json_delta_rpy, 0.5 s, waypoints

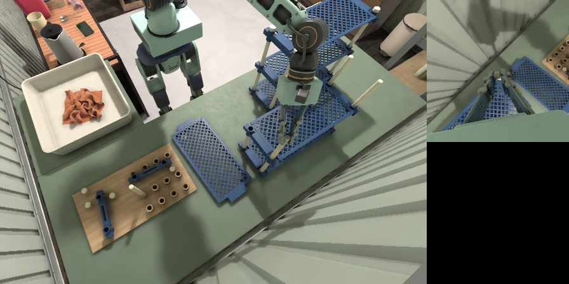R 775 57 1160, 44 -26 -86, -51 -86 0, 15. Base. Camera 887 -286 1738, -34 23 -91, 53 84 1

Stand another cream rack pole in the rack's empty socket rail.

{"arm": {"position": {"x": 1.1, "y": -0.2, "z": -31.9}, "rotation": {"roll": -0.3, "pitch": 1.4, "yaw": 0.0}, "grip": 0.00}, "base": {"forward": 0.0, "left": 0.3, "turn_left": 0.0}}
